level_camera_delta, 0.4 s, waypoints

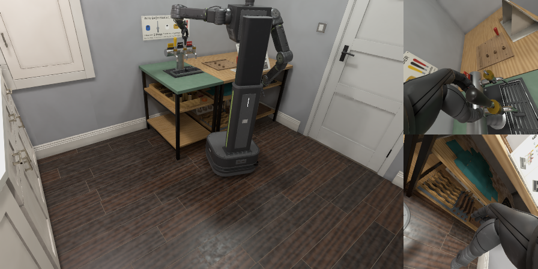R 600 855 2060, 20 98 -2, -39 10 91, 81, tips 13 -10 103, 18 89 104, 3 90 105, -11 90 102, -24 88 86. L -134 432 2277, -2 100 -2, -47 -2 -88, 37, tips 13 -14 104, 20 -64 105, 5 -64 105, -8 -33 55, -18 -33 48. Base. Camera 1515, 3 55 84, 100 -5 0

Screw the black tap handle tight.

R500500500501501501500t500500500i500500500m500500500r500500500l500500500 L503499499502399500501t500500500i500500500m500501500r500500500l501501503 B500500500
